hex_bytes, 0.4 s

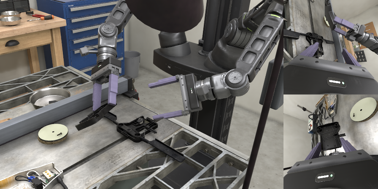R -109 457 786, 1 63 -78, -64 60 48, 76. L 53 462 823, -90 37 21, -14 -72 68, 96. Camera 567, 1 47 88, 100 -2 0

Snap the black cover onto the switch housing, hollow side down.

7EE79071197D7ECB3D6698F68758387DF8CC521209
